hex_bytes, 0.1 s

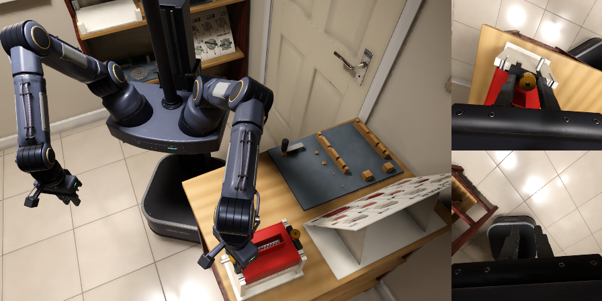R -504 857 485, 0 100 0, -99 0 16, 24. L 1 799 284, 0 100 0, -64 0 77, 34. Base. Camera 969, -2 79 62, 100 3 0

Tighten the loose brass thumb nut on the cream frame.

800800800800800800C928068088048017FF57FB02800800800
